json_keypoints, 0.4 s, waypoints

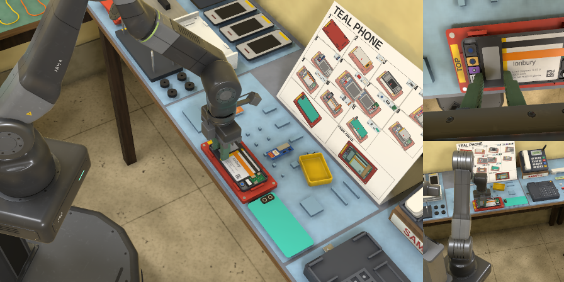R 507 173 31, 1 0 -100, 70 -71 0, 29. Base. Camera 696 -681 1087, -16 63 -76, 97 24 0
{"arm": {"points": [506.1, 173.0, 151.4, 490.0, 190.5, 31.3, 524.0, 155.8, 31.5]}, "base": [0.0, 0.0, 0.000]}

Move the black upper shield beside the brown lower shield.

{"arm": {"points": [505.4, 174.6, 161.3, 483.1, 197.9, 41.4, 528.0, 152.7, 41.2]}, "base": [-0.1, 0.1, 0.001]}
